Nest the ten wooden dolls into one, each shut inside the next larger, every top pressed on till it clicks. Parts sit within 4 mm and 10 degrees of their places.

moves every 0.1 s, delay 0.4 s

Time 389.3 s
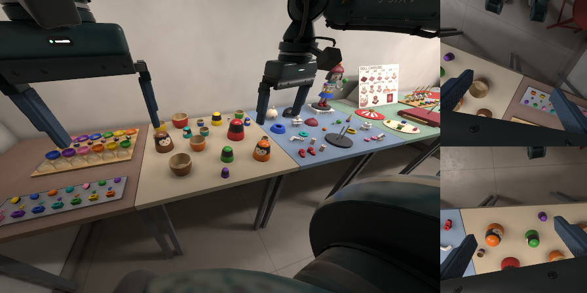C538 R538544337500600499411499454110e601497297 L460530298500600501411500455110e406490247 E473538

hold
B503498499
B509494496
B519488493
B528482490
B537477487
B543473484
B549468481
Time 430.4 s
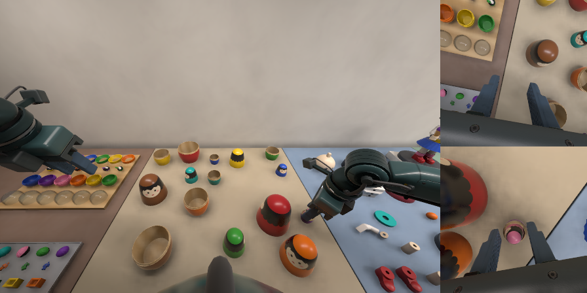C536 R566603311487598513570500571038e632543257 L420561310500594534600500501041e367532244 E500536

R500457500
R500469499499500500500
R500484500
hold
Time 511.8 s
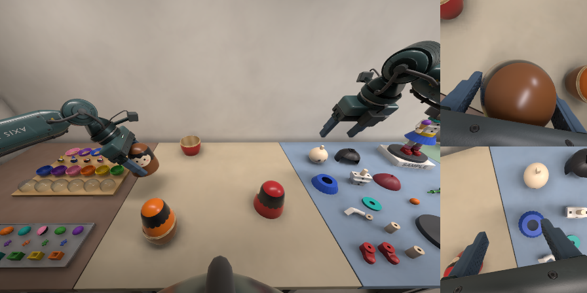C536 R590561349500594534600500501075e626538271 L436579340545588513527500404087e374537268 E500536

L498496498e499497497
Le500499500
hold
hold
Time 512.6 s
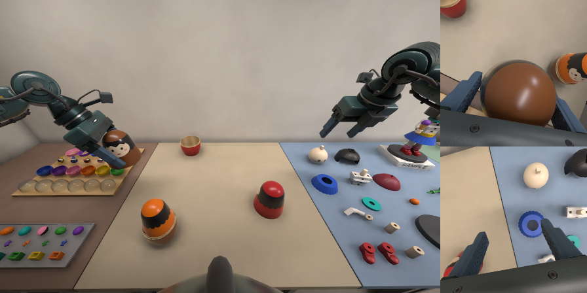C536 R590561349500594534600500501075e626538271 L431568334545588513527500404087e372535262 E500536

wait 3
L508500491
L517500480
L524499472
L528499468
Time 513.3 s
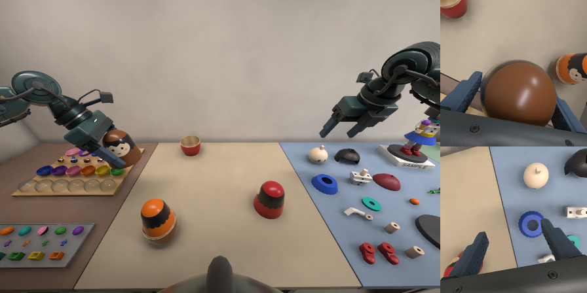C536 R590561349500594534600500501075e626538271 L431568335545588513527500404087e372535262 E500536

L531500466
L531501466
L531503465
L530505466
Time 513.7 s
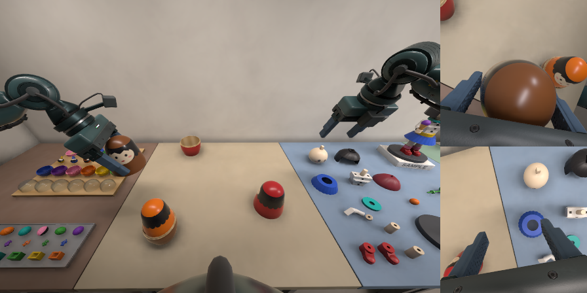C536 R590561349500594534600500501075e626538271 L439568326545588513527501404087e371535260 E500536

L527509469
L524514473e500498502
L515522483e500500501
L506530493
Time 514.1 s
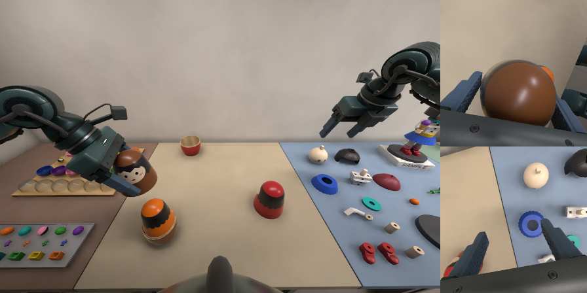C536 R590561349500594534600500501075e626538271 L454570309545588513527501404087e370535258 E500536

L501538498
L500542499
L500535499
L500527500
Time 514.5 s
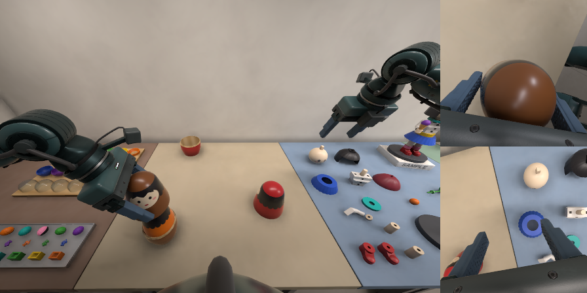C536 R590561349500594534600500501075e626538271 L461577301545588513527500404087e371535258 E500536

L499518500
L499512500
L500506500
hold
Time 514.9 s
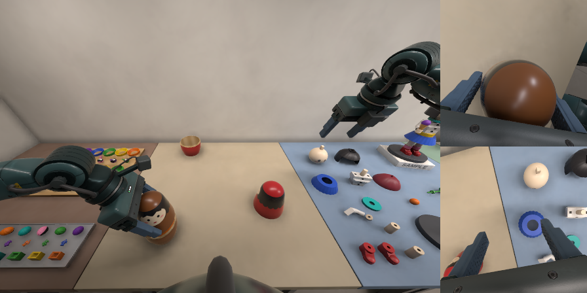C536 R590561349500594534600500501075e626538271 L461594301545588512526500404087e370541259 E500536

hold
L500495504499498500500
L500485511499496501500
L501478526500491501500
L502477539501486500500e508488519
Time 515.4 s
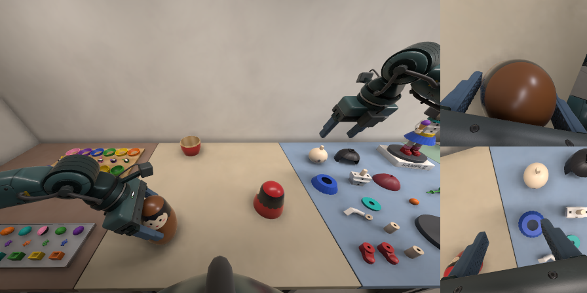C536 R590561349500594534600500501075e626538271 L461596301546588513527500404087e370541259 E500536

L503479547501483500500
L502482551500482500500
L502486551500482500500
L502487551501482500500
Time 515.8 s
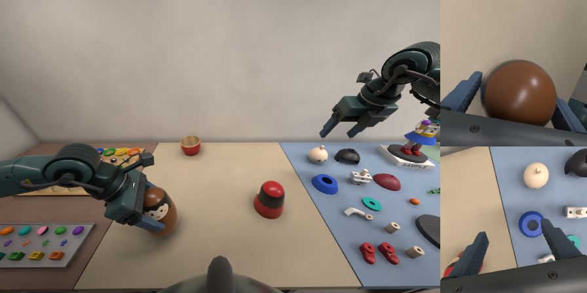C536 R590561349500594534600500501075e626538271 L461591307544589515533500406087e372540262 E500536

L502488551501481500500e518490525
L502489552501481500500e522488526
L502490552501481500500
L501491550501482501500
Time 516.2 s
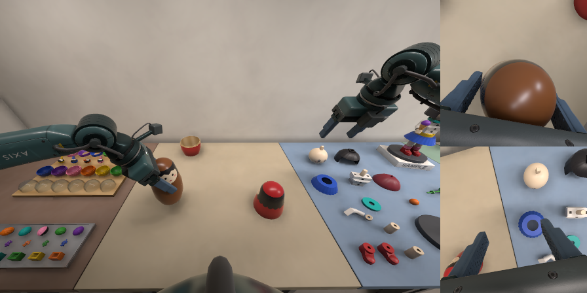C536 R590561349500594534600500501075e626538271 L462584328539589526556499417087e377536273 E500536

L501491550501481501500
L501491550501482500500
L501492550500482500500
L501493547500483500500
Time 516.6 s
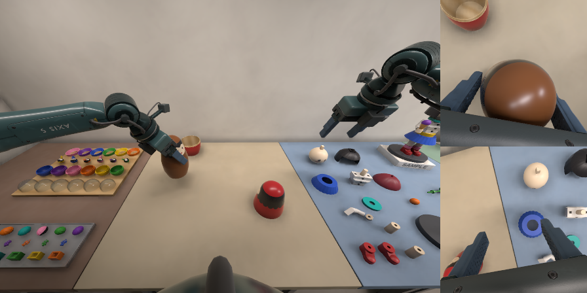C536 R590561349500594534600500501075e626538271 L463579350530588536577499436087e387531284 E500536

L501493538501486500500
L501495528501489500500
L500497515501494500500
hold
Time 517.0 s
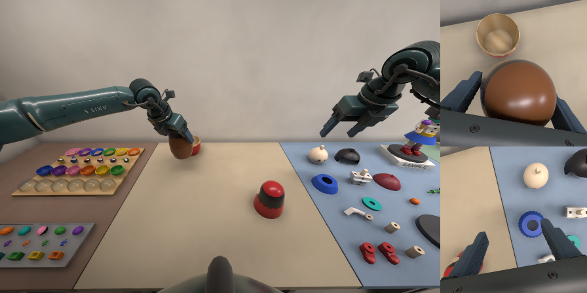C536 R590561349500594534600500501075e626538271 L463575371519589542591499459087e399529295 E500536

hold
hold
hold
L501500512
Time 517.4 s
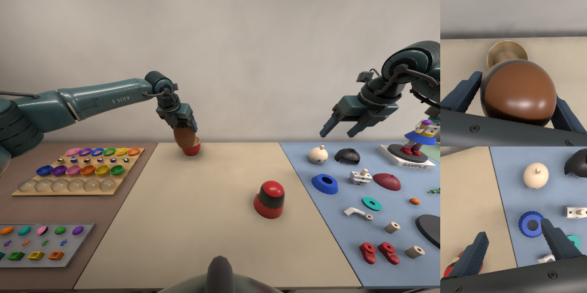C536 R590561349500594534600500501075e626538271 L463573384512588545597499475087e409529301 E500536

L502500524
L503505530
L502511530
L501521521
